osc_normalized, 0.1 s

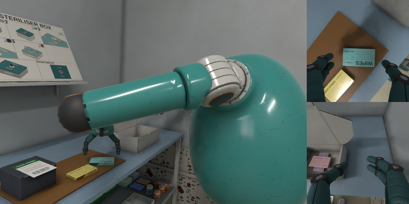R 514 -334 162, 64 11 -76, 17 -99 0, 44, tips 0 -31 145, 12 30 147, -12 30 147. L 488 162 64, 22 -19 -96, -76 -65 -4, 116, tips 0 67 145, 12 -66 147, -12 -66 146. Base. Camera -129 742 398, 54 -83 -14, -84 -55 5

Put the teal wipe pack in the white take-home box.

[0.000, 0.000, 0.000, 0.000, 0.000, 0.000, 0.30, 0.000, 0.000, 0.000, 0.000, 0.000, 0.000, 0.000, 0.000, 0.000, 0.003, -0.010, -0.069, 0.000, 0.000, 0.000, -0.84, 0.000, 0.000, 0.000, 0.000, 0.000, 0.000, 0.000, 0.000, 0.000, 0.000, 0.000, 0.000]
